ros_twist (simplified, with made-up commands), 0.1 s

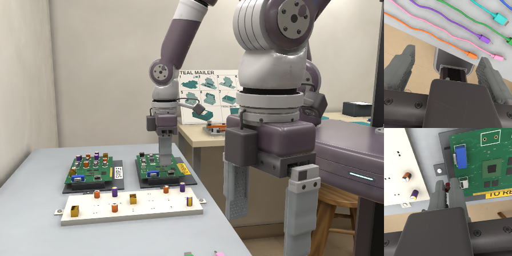R 313 -375 61, 1 1 -100, -29 -96 -1, 9. L 430 149 132, 0 0 -100, 0 -100 0, 94. Base. Camera 688 447 319, -47 -86 -19, -88 48 0

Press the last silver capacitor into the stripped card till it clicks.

right_twist: {linear: {x: -0.093, y: -0.257, z: -0.004}, angular: {x: 0.00, y: 0.00, z: 0.00}}
right_gripper: {position: 0.000}
left_twist: {linear: {x: 0.000, y: 0.000, z: 0.000}, angular: {x: 0.00, y: 0.00, z: 0.00}}
left_gripper: {position: 0.094}
cmd_vel: {linear: {x: 0.000, y: 0.000}, angular: {z: 0.00}}
